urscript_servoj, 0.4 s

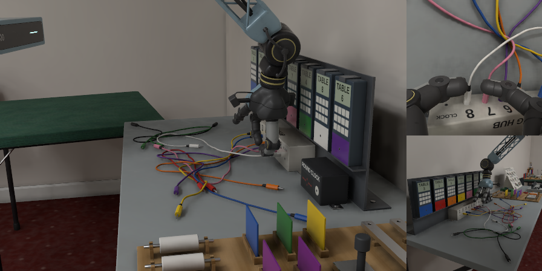R joints 28 71 36 80 -29 49 -95, 795 -18 50, -13 25 -96, -25 93 28, 17, tips 0 -21 158, 30 124 157, 0 19 160, -30 124 157. Torso joints 628. Base. Camera 705 -1193 411, -5 96 -27, 100 4 -3
servoj([0.4924, 1.2411, 0.6282, 1.3888, -0.4997, 0.8477, -1.6624])
rq_move(227)
set_thumb([0.000, -0.021, 0.158])
set_index([0.030, 0.124, 0.157])
set_middle([0.000, 0.019, 0.160])
set_ring([-0.030, 0.124, 0.157])
set_torso([0.628])
set_base([0.000, 0.000, 0.0000])

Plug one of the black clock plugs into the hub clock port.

servoj([0.4899, 1.2365, 0.6302, 1.3917, -0.5051, 0.8568, -1.6741])
set_index([0.030, 0.125, 0.157])
set_ring([-0.030, 0.125, 0.157])
set_base([0.000, 0.000, 0.0005])
